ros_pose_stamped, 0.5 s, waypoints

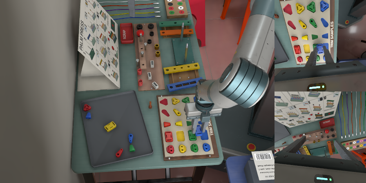R 596 85 977, 0 0 -100, 0 -100 0, 128. L 201 499 770, 0 0 -100, -90 -45 0, 27. Camera 170 1289 2029, 21 -57 -80, -95 -32 -2
right_pose: {position: {x: 0.5965, y: 0.0850, z: 0.9769}, orientation: {x: 1.000, y: 0.000, z: -0.001, w: 0.001}}
right_gripper: {position: 0.1280}
left_pose: {position: {x: 0.2014, y: 0.4991, z: 0.7704}, orientation: {x: -0.850, y: 0.527, z: -0.002, w: 0.000}}
left_gripper: {position: 0.0274}

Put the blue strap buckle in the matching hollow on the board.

right_pose: {position: {x: 0.5965, y: 0.0854, z: 0.9763}, orientation: {x: 1.000, y: 0.000, z: -0.001, w: 0.001}}
left_pose: {position: {x: 0.1753, y: 0.4946, z: 0.7544}, orientation: {x: -0.831, y: 0.557, z: -0.002, w: -0.001}}
left_gripper: {position: 0.0234}
